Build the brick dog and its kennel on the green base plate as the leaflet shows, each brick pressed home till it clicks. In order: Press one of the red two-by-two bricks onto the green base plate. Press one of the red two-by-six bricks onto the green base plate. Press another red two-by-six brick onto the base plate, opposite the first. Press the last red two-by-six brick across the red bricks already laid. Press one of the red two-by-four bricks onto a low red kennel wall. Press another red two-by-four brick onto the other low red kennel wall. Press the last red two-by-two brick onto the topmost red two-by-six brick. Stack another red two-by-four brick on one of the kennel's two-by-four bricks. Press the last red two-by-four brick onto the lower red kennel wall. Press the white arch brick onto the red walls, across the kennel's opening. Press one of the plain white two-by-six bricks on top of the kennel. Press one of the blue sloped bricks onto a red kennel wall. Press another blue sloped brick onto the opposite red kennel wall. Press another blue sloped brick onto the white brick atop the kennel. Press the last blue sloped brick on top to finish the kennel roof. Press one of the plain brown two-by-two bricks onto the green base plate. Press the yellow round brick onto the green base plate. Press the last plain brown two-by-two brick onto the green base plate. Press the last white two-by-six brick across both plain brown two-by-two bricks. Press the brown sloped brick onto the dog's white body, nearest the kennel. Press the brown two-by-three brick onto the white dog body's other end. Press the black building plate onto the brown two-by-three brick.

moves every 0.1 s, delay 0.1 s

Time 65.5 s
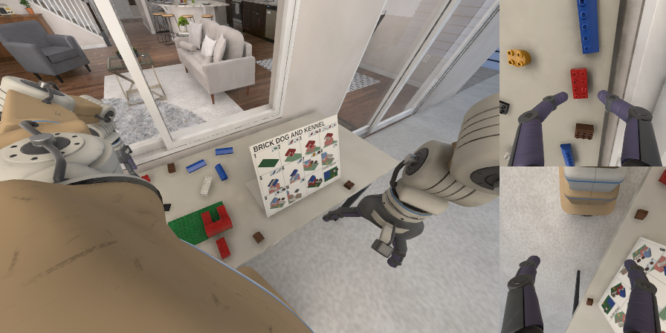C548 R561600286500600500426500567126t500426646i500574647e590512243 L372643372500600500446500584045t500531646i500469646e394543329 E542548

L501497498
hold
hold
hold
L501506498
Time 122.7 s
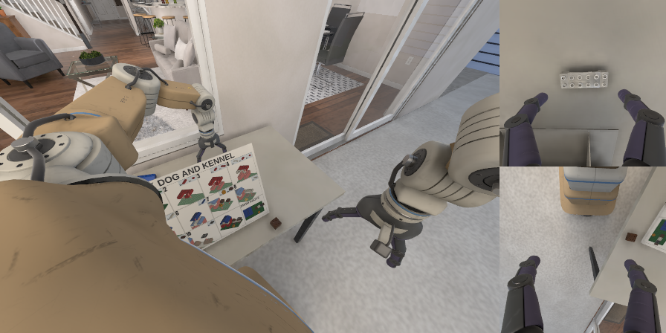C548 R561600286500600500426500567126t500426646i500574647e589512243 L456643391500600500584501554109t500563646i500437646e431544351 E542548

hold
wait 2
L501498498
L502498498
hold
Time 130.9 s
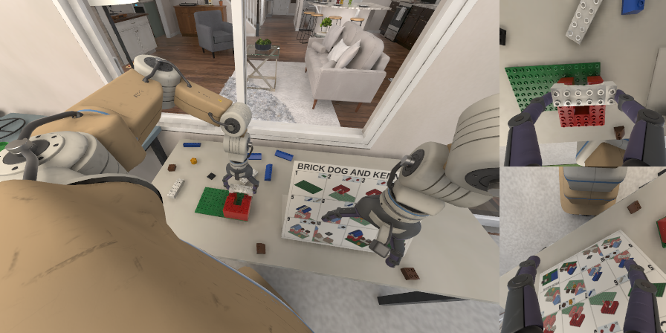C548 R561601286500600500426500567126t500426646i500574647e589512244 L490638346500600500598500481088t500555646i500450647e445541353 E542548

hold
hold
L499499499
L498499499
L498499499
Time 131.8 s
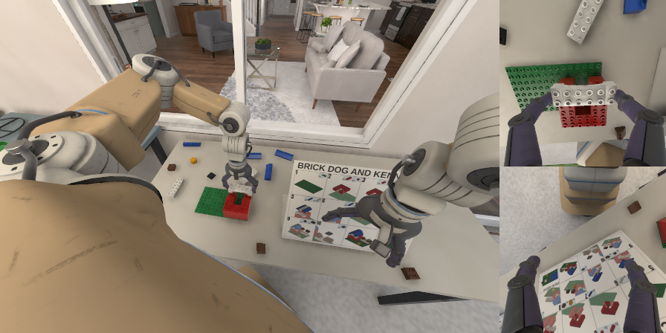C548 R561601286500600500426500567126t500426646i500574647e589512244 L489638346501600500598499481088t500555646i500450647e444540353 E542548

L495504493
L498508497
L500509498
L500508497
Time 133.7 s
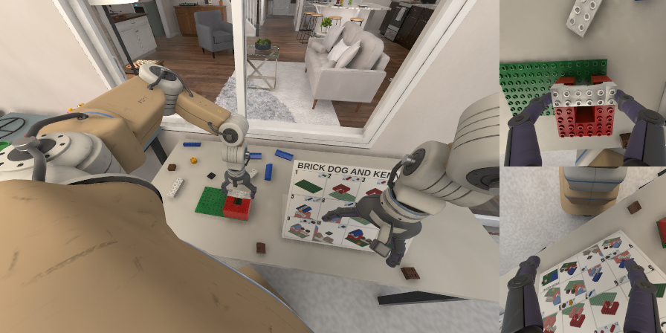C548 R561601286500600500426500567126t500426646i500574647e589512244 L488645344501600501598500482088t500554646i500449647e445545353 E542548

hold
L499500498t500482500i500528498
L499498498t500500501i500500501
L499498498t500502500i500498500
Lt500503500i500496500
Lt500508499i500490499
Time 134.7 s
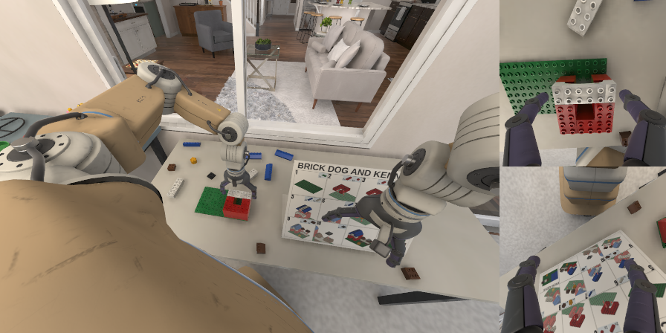C548 R561601286500600500426500567126t500426646i500574647e589512244 L488643343501600501598500482111t500565646i500438647e444544353 E542548

L508481518500481500500
L512489527500475500500
L514496532500471500500
L514500533500470500500
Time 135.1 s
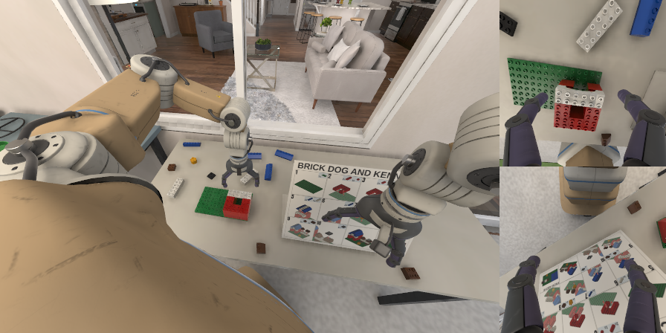C548 R561601286500600500426500567126t500426646i500574647e589512244 L491636352501600500600499508108t500562646i500438647e444540353 E542548

L514503533500470500500
L513507532501471500500
L512510527501473500500
L509512520501478500500
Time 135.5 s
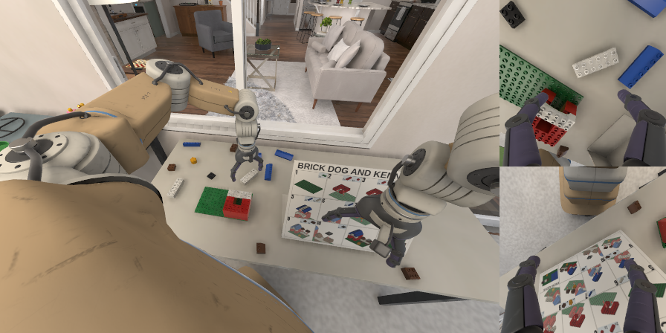C548 R561601286500600500426500567126t500426646i500574647e589512244 L497638367500600499586500551108t500562646i500438647e452543353 E542548

L506512514501483500500
L503506507501491500500
L501501501501497500500
hold
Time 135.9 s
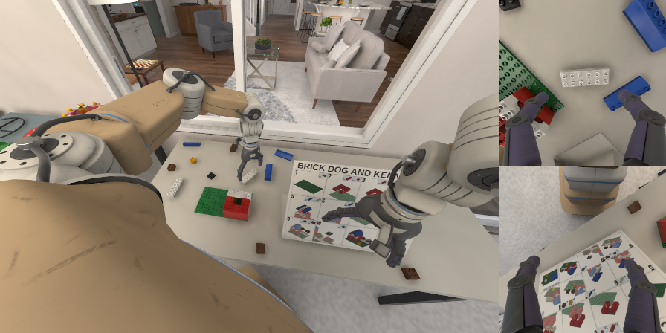C548 R561601286500600500426500567126t500426646i500574647e589512243 L500643374500600499570501571108t500562646i500438647e458547352 E542548

hold
L497506503t500501500
L495514506500499500500
L496519505500498500500
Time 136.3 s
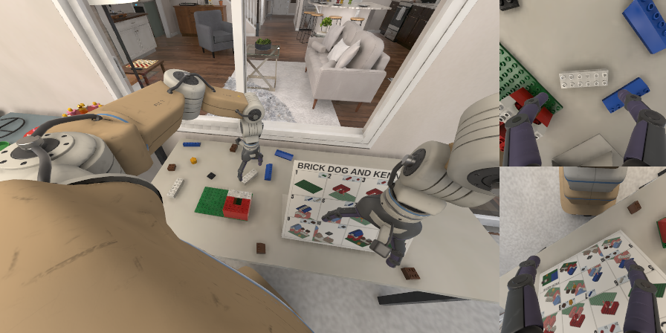C548 R561600286500600500426500567126t500426646i500574647e589512244 L499645375500600500570500571108t500562646i500438647e458548352 E542548

L497521503
L498518501501499500500
L500513499t500495500i500505500
L500506498
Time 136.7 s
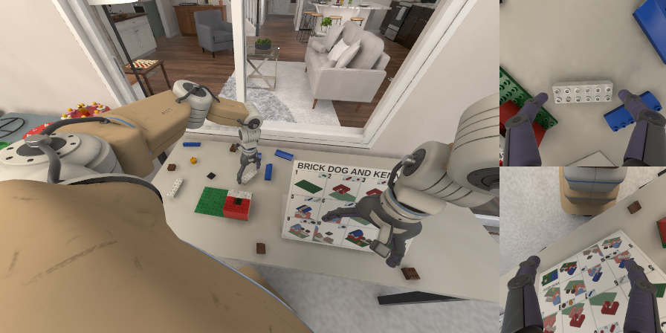C548 R561601286500600500426500567126t500426646i500574647e589512243 L498654377500600499568501573109t500563646i500438647e461554351 E542548

Lt500495500
Li500505500
Lt500498500i500505500
Lt500498500i500505500
Lt500497500i500505500
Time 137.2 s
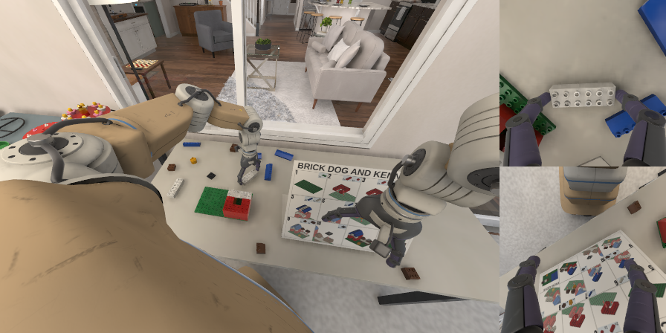C548 R561601286500600500426500567126t500426646i500574647e589512244 L498656377500600500568500573095t500557646i500445647e462555350 E542548

Lt500497500i500505500
Lt500495501i500510501
Lt500481500i500529498
Lt500468498i500547492
Lt500464497i500550489
L500496499t500462495i500551487
L500488499i500551487
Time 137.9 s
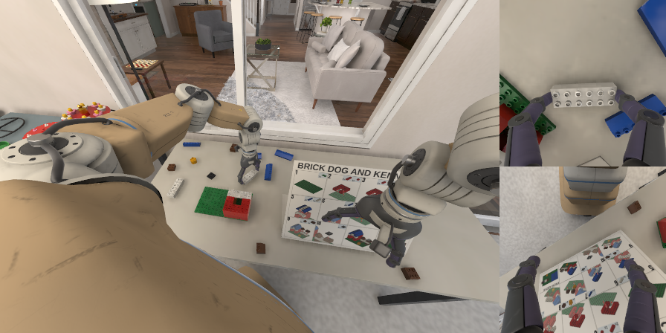C548 R561601286500600500426500567126t500426646i500574647e589512244 L498656377500600500568500573089t500554646i500449647e462555350 E542548

L499479498
L499468497500496500500i500552487e493479504
L499461493500491500500
L495462479500487500500
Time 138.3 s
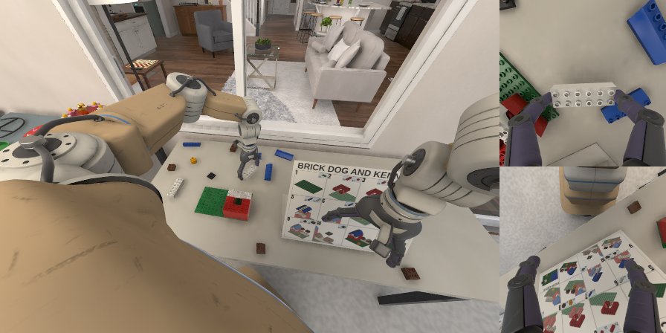C548 R561601286500600499426500567126t500426646i500574647e589512243 L498646376500600501565499576088t500554646i500449647e458549352 E542548

L490466464499484500500
L486478452499482500500
L485489445499482500500e479494500
L485496445499483500500e488494500
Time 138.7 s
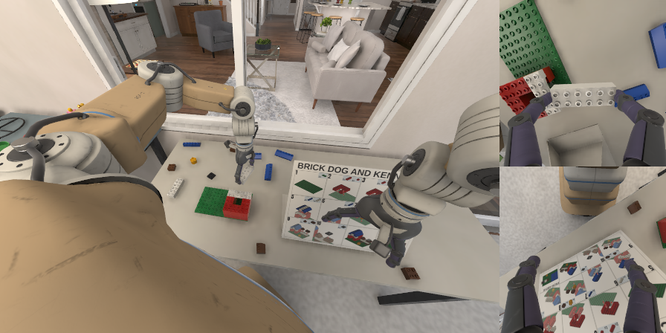C548 R561601286500600499426500567126t500426646i500574647e589512244 L494634360501600501544499590088t500554646i500449647e447543353 E542548

L487498451499485501500
L489500458499487501500e500501500
L491501466499489500500e502499500
L494504476498492500500e503501500
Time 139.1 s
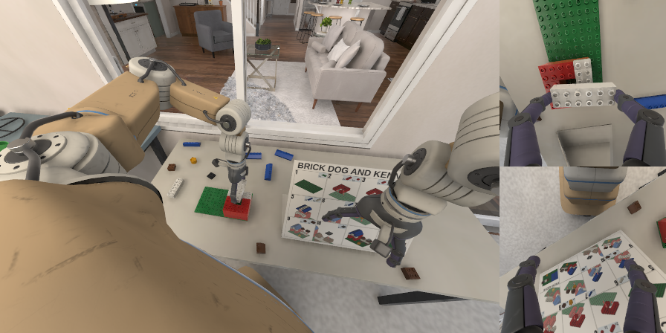C548 R561600286500600500426500567126t500426646i500574647e589512244 L488634341501600502524498597088t500554646i500449647e442541353 E542548

L496506485498495500500
L498504493
hold
hold
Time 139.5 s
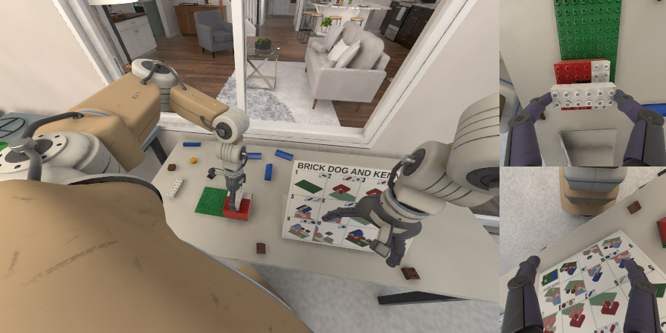C548 R561601286500600499426500567126t500426646i500574647e589512244 L487636336501600500518500598088t500554646i500449647e443542353 E542548

L500498498
L500499498
L500502499501499501500
L500505499501499502500
L501505499
L500503499
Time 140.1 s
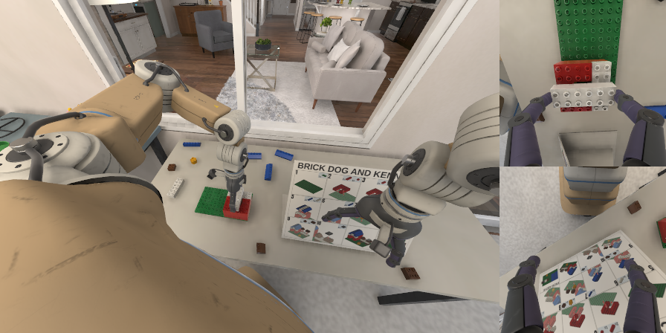C548 R561601286500600500426500567126t500426646i500574647e589512244 L487638336499600500517500598088t500554646i500449647e445543353 E542548

L500501499
L500501499
hold
hold
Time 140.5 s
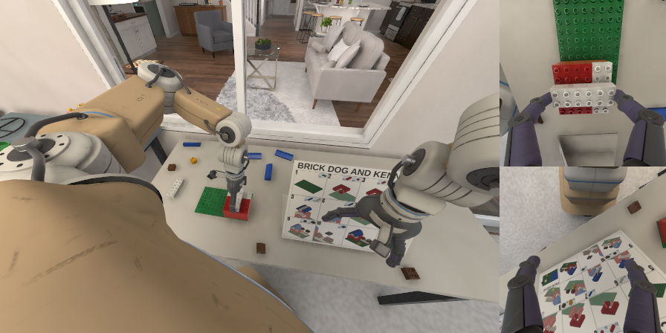C548 R561601286500600500426500567126t500426646i500574647e589512244 L487639336499600501517500598088t500554646i500449647e445544353 E542548

L501500498
hold
hold
L501500498
hold
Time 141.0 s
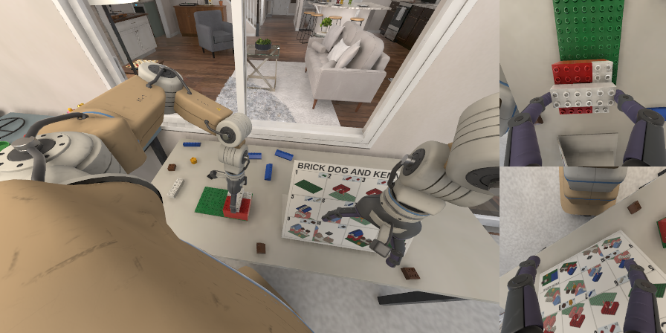C548 R561601286500600499426500567126t500426646i500574647e589512244 L487639336499600501517500598088t500554646i500449647e445544353 E542548

hold
L500502498
L500505498
L500508497
L500509497500500500500
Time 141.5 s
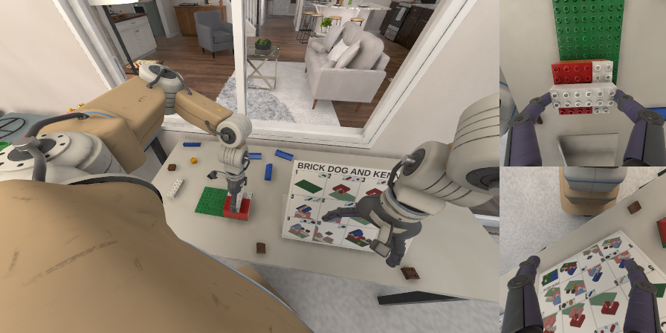C548 R561601286500600500426500567126t500426646i500574647e589512244 L487640336499600501517499598088t500554646i500449647e445545354 E542548

L499508498
hold
hold
L500502497t500472498i500540493
L500498497t500490500i500514500
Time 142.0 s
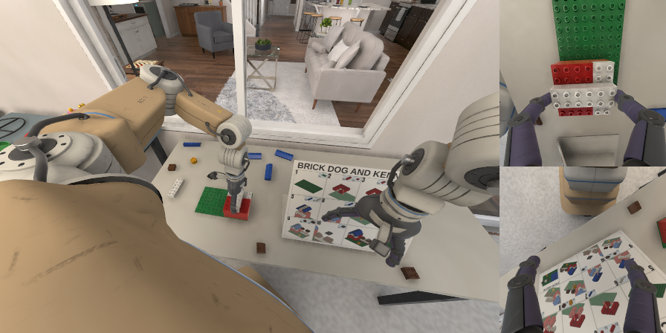C548 R561601287500600500426500567126t500426646i500574647e589512244 L487641336499600501517499598088t500554646i500449646e445545354 E542548

L500498497t500501500i500499500
L500498497t500503500i500497500
Lt500504500i500495500
L500496498t500509500i500488500
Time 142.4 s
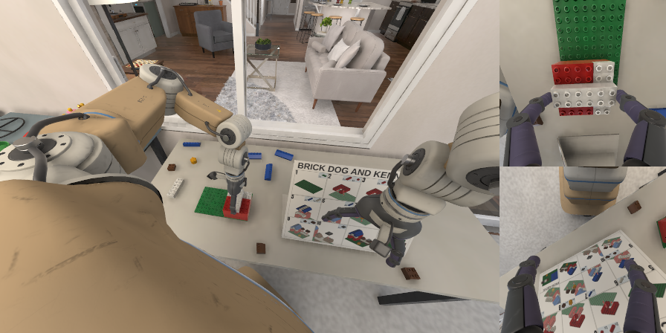C548 R561601286500600499426500567126t500426646i500574647e589512244 L487640335499600501517500598093t500557645i500447646e445545353 E542548

L499489499i500491500
L497483499t500503500i500495500
L486484500
L474488501t500497500
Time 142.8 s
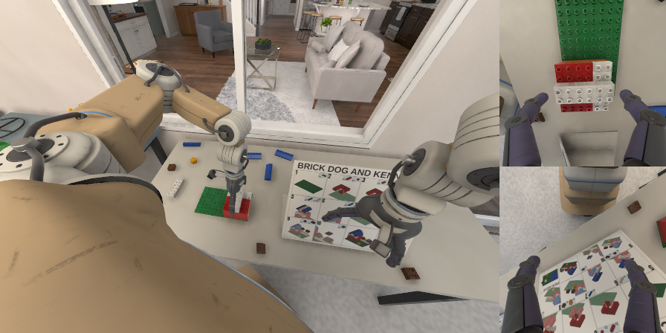C548 R561601286500600500426500567126t500426646i500574647e589512244 L487638335499600501517499598111t500565645i500438647e444543353 E542548

L464494502
L459497503
L461499502t500500501
L467501501
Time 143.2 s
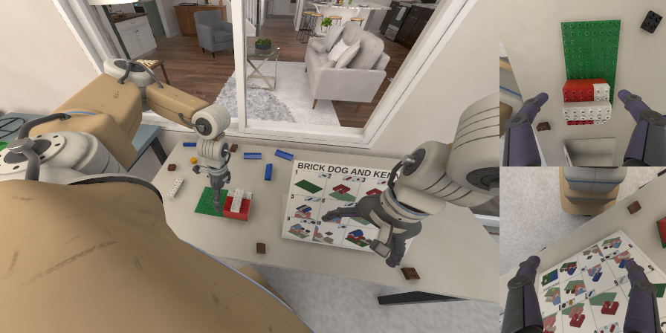C548 R561601286500600500426500567126t500426646i500574647e589512244 L472634337499600501517499598108t500563645i500438647e427541351 E542548

L474504501
L480506501
L490504500
hold
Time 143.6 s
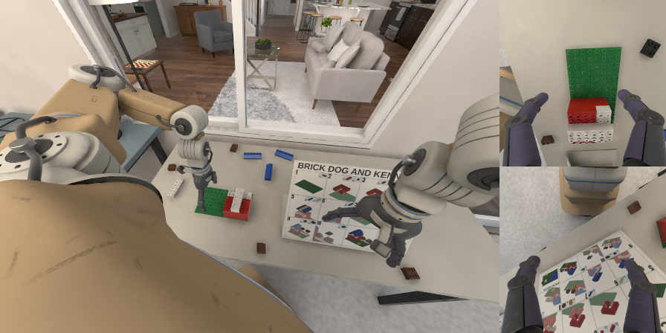C548 R561601286500600500426500567126t500426646i500574647e589512244 L460636338499600501518500598108t500563646i500438647e414543345 E542548

L500498499
L500498499
B499501500
B498504493
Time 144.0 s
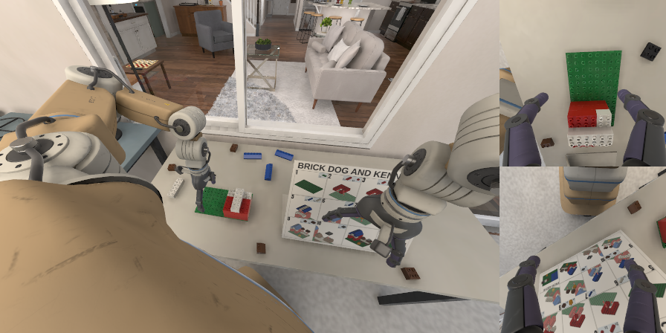C548 R561601286500600500426500567126t500426646i500574647e589512244 L459636338499600501517499598108t500563646i500438647e414543345 E542548

B496509480
B492515466
B490521454
B488526443
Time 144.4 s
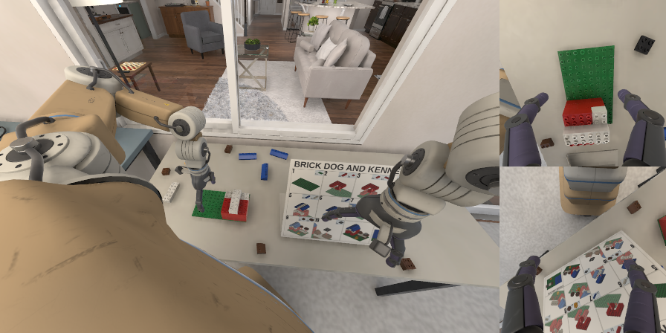C548 R561601286500600499426500567126t500426646i500574647e589512245 L459636338499600501517499598108t500563646i500438647e412543343 E542548

B486530435
B485532430
B485533429
B485534428
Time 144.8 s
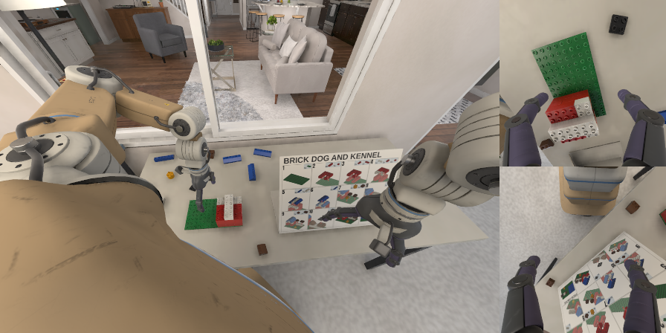C548 R561601286500600500426500567126t500426646i500574647e591512246 L459636338499600501517500598108t500563646i500438647e412543342 E542548

B486531433
B487528439
B488524447
B491518461
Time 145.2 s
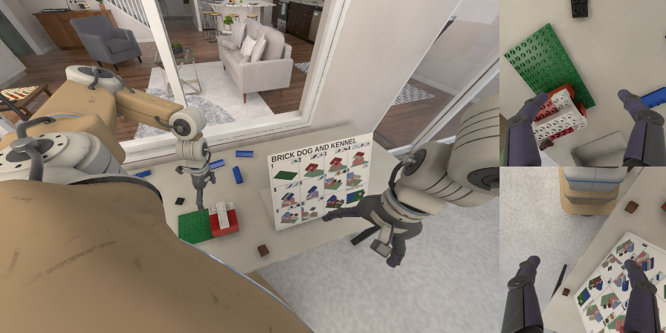C548 R561601286500600500426500567126t500426646i500574647e591512245 L460636338499600501517500598108t500563646i500438647e414543343 E542548

B494512473
B497506487
hold
hold
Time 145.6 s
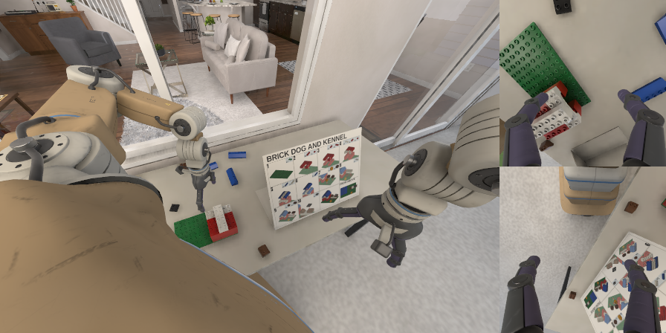C548 R561601286500600500426500567126t500426646i500574647e590512243 L460636338499600501517500598108t500563646i500438647e415543345 E542548

hold
hold
L491499501500494500500
L481499504500487500500
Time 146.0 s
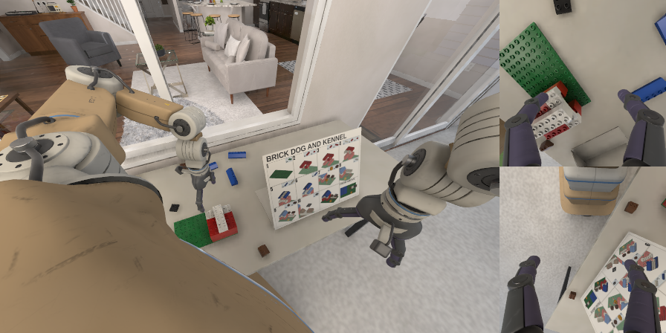C548 R561601286500600500426500567126t500426646i500574647e589512244 L459636338499600501516499599108t500563646i500438647e414543345 E542548

L472500507500482500500
L465500509500477500500
L458500511500473500500
L454501512501470500500
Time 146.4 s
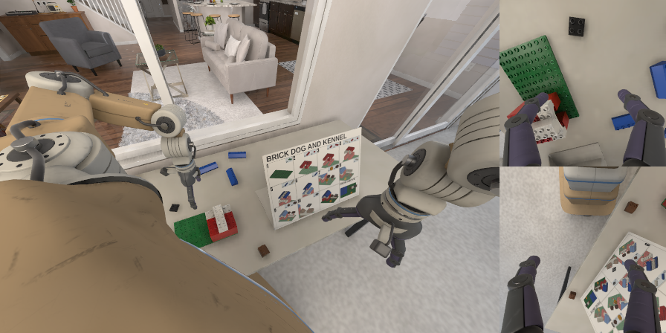C548 R561601286500600500426500567126t500426646i500574647e589512244 L446637342499600500486500599108t500563646i500438647e402542337 E542548

L453501513501469500500
L453501513500469500500
L452501513500468500500e481500472
L452501513501468500500e485501477
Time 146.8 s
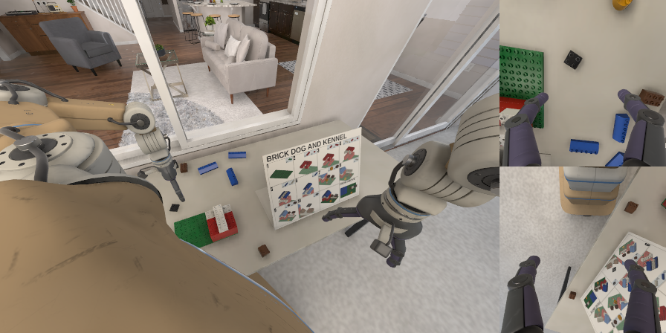C548 R561601286500600500426500567126t500426646i500574647e590512244 L425638348500600499442500581108t500563646i500438647e389541323 E542548

L451501512501468501500e489502481
L451500512500468501500e493502487
L453500513500469500500
L452501513501468500500
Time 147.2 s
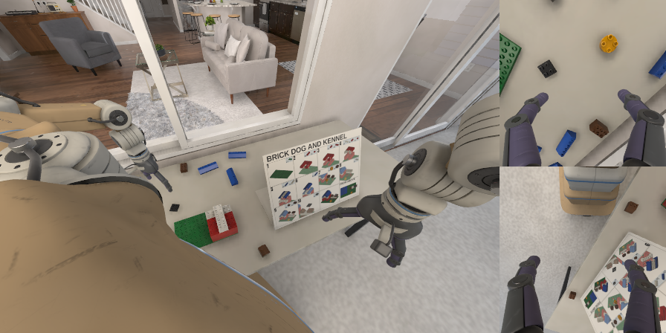C548 R561601286500600500426500567126t500426646i500574647e590512244 L406639354500600499413501550108t500563646i500438647e383542314 E542548

L452501513501468501500
L452501513501468501500
L453501513501469501500
L454502512500470501500
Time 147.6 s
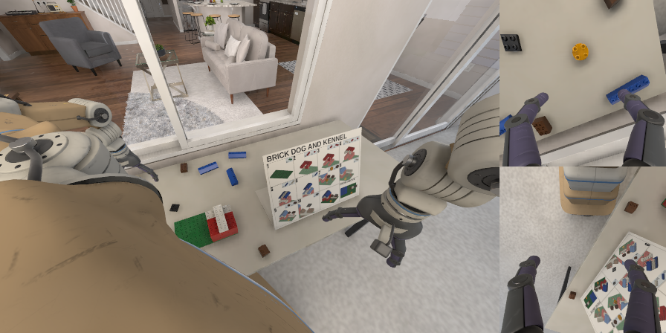C548 R561601286500600500426500567126t500426646i500574647e590512244 L382641361501600500400501497108t500563646i500438647e383542314 E542548

L460502510500473501500
L465502510501476501500
L472504509501480501500
L479504506501486502500
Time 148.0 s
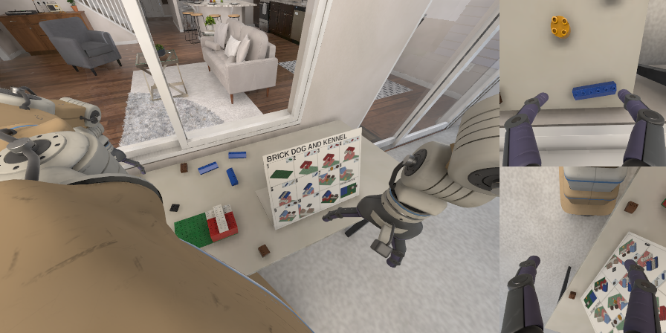C548 R561601286500600500426500567126t500426646i500574647e590512244 L367642365501600500408501462108t500563646i500438647e389544322 E542548

L489502502501493501500
hold
hold
L501497498500500501500
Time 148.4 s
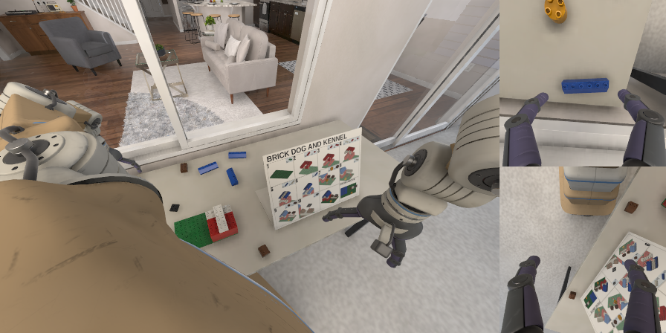C548 R561601286500600500426500567126t500426646i500574647e590512244 L361644367501600500413501450108t500563646i500438647e392545327 E542548

hold
hold
hold
hold
L502497497
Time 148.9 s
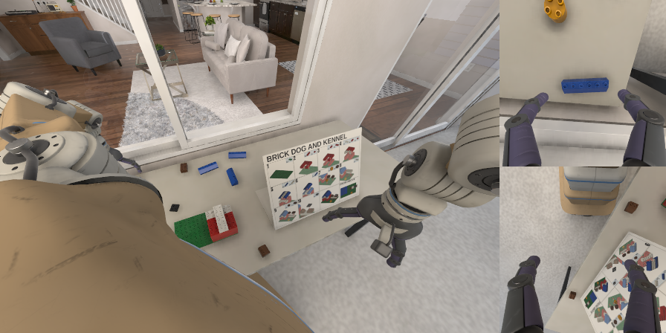C548 R561601286500600500426500567126t500426646i500574647e590512244 L361644367500600500413500450108t500563646i500438647e393545327 E542548

L504496497
hold
hold
hold
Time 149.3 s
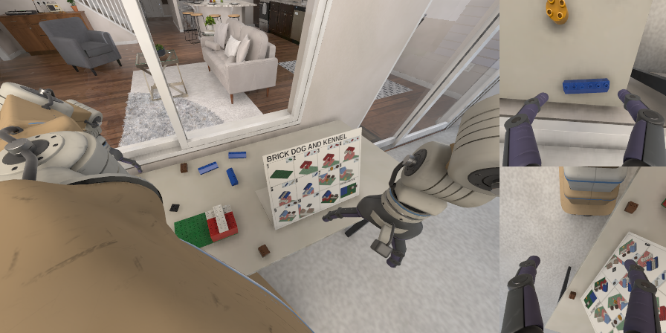C548 R561601286500600500426500567126t500426646i500574647e590512244 L362644367500600500413500450108t500563646i500438647e392545327 E542548

L496505501501500500500i500499500
L492512503
L494513501501500500500
L498511498
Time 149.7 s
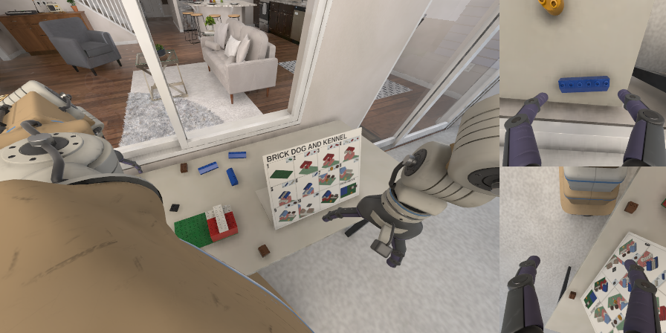C548 R561601286500600500426500567126t500426646i500574647e590512244 L360647368500600500413500450109t500563646i500438647e394546329 E542548

L498509500
L500510498
L504513495500500499500
L503511495
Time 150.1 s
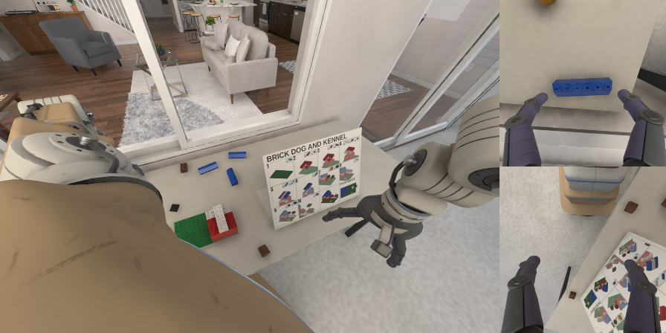C548 R561601286500600500426500567126t500426646i500574647e590512244 L359653369500600500414500450109t500563646i500437647e397551331 E542548

L500505495
hold
hold
L502497499500500500500t500495500i500505500
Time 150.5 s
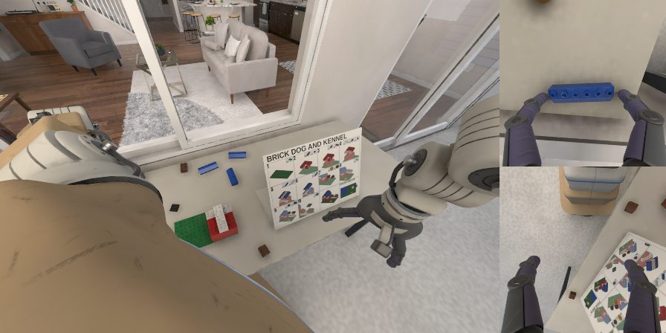C548 R561601286500600500426500567126t500426646i500574647e590512244 L359656368500600500414501450109t500563646i500437647e397556330 E542548

hold
Li500505500
Li500505500
Lt500499500i500505500
Lt500498500i500505500
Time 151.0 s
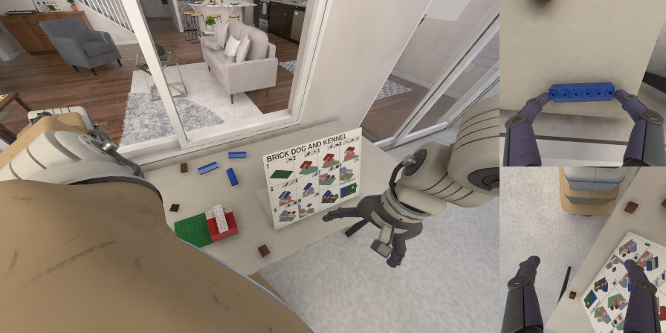C548 R561601286500600500426500567126t500426646i500574647e590512244 L359656368500600500414501450099t500558646i500442646e397556330 E542548

Lt500497499i500506500
Lt500497499i500506500
Lt500494501i500511501
Lt500481501i500530498
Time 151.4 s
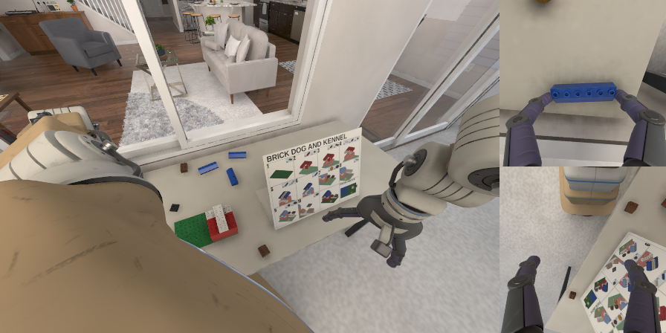C548 R561601286500600500426500567126t500426646i500574647e590512244 L359656368500600500414501450093t500556646i500447646e397556330 E542548

Lt500467498i500547491
Lt500464496i500550489
L502496498t500462495i500551487
L502491499
